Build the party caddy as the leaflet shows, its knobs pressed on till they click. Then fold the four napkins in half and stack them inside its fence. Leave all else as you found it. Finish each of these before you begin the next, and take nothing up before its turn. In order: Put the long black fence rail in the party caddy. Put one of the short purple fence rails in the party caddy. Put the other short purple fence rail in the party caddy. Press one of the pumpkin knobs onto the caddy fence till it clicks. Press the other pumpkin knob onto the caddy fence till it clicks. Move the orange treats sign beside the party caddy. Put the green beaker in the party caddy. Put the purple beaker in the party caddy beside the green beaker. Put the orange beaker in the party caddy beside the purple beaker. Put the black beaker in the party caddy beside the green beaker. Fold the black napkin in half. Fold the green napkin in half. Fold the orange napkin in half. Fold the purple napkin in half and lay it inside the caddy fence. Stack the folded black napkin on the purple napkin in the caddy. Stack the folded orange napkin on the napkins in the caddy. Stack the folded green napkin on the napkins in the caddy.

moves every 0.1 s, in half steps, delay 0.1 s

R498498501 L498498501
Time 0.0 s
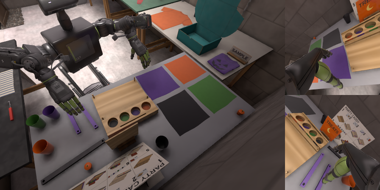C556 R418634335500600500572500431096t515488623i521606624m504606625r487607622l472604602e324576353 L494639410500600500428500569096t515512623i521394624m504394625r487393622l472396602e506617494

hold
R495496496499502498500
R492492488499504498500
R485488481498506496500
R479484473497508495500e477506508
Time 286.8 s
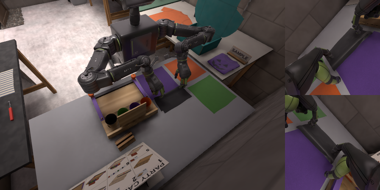C556 R523666373499600501572502430069t515505625i524589626m506589626r490540567l479539560e437620354 L563668395499600501470498595070t515496624i524411626m507411625r490460566l479461560e614625469

R505510484501500502500 L504512491
R505510484501500502500e500498500 L506510490501500502500
R506508486503500501500 L505510493502500504500
R506508486 L503512494
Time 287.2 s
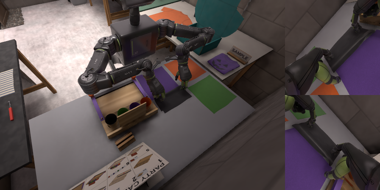C556 R524669370498600503572504430070t515504625i524590626m506589625r490540567l479539560e437621354 L564671393498600503470497595070t515496624i524411626m507411625r490460566l479461560e614627468

R503512489 L503512496
R501512493500500500500 L501512497502500499500
R501512497 L500512500
R500512500 L498510501500500500500
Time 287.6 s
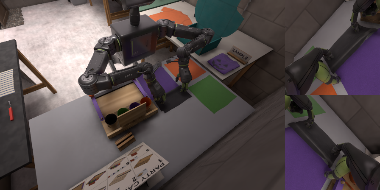C556 R525671367498600504571505430070t515504625i524590626m506589625r490540567l479539560e437622354 L565674392497600504470495595070t515496624i524411626m507411625r490460566l479461560e614628468

R499508503 L499506503
R498504501 L499502503
R498502501 L498500501
hold
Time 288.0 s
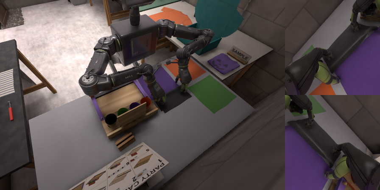C556 R526674367498600504571505430070t515504625i524590626m506589625r490540567l479539560e437623354 L565675392497600504470495595070t515496624i524411626m507411625r490460566l479461560e614629468

hold
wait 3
R499500503 L499500503
hold
R502502499 L500502500
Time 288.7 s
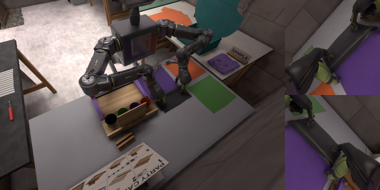C556 R526674367498600504571505430070t515504625i524590626m506589625r490540567l479539560e437623354 L565676392497600504470495595070t515496624i524411626m507411625r490460566l479461560e614629468

R504500495 L502500499
R507500492 L504500498
R507500492 L504500498
R507502492 L504500498
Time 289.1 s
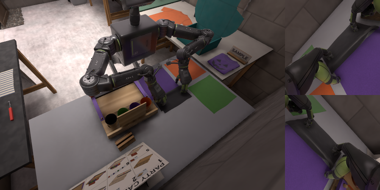C556 R527675366498600504571505430070t515504625i524590626m506589625r490540567l479539560e438624354 L566676391497600504470495595070t515496624i524411626m507411625r490460566l479461560e614630468

R507500492 Lm499500500
R509500491 L504500498
R509500491 L504500498m499499501
R507502492 L504500498
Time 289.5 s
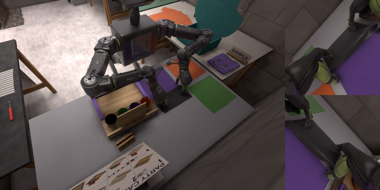C556 R529675363498600504571505430069t515504625i524590626m506588625r490540567l479539560e439624354 L566676390497600504470495595069t515496624i524411626m506412625r490460566l479461560e614630468

R507500492m501501500 L504500498
R509500491 L504500498
R509500491m501503500 L506500499m500497500
R505500493m500503500
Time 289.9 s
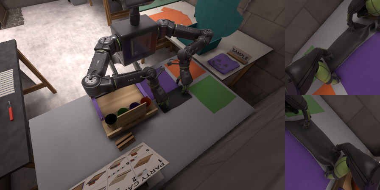C556 R531675361498600504571504430069t515504625i524590626m507588625r490540567l479539560e440624353 L567676390497600504470495595069t515496624i524411626m506412625r490460566l479461560e614630468

Lm500497500
Rm499503501 L500500500
hold
Rm500503501 Lm500497501
R500498500 L498498501
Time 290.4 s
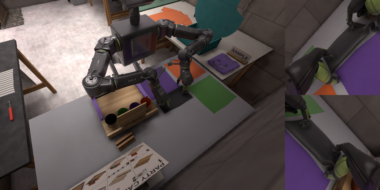C556 R531675361498600504571504430070t515504625i524590626m506589625r490540567l479539560e440624353 L568676390497600504470495595070t515496624i524411626m506411625r490460566l479461560e614630469

R500496500 L500494500
R502488499m500503500 L501488497
R504480498 L503480496m500499500
R508470498m500499500 L506472499m500502499
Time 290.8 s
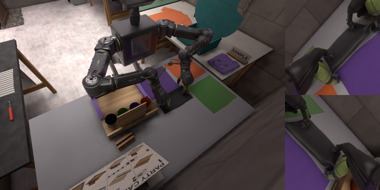C556 R532674360498600504571505430071t515504625i524590626m507592626r490540567l479539560e441624353 L568675389497600504470495595071t515496624i524411626m506408626r490459566l479461560e614629468

R515466499m500498500 L513466500
R528464501498500501500t500504500i500496500m500495500 L528464501497500499500t500495500i500505500m500505500
R546468506497500499500m500495500 L545468504m500505500
R562470511496498497500t500504500i500496500m500495500 L560474507496498497500t500499500i499500500m500501500
